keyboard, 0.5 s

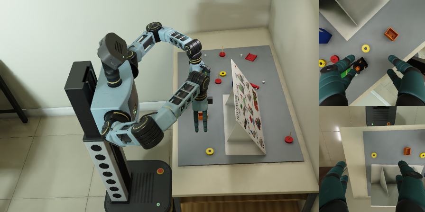R 39 1138 985, 0 100 0, 6 0 100, 112, tips 19 -66 131, 19 66 131, -19 66 131, -19 -66 131. L 62 1271 1357, 11 99 -12, -73 0 -68, 72, tips 19 44 132, 19 -45 131, -19 -45 131, -19 45 131. Base. Camera 2213, -9 72 68, 99 13 0

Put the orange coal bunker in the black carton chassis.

L> d2 f52 s98 k6 e24 l3 x8 thumb 0 -5 0 index 0 5 0 middle 0 5 0 ring 0 -5 0
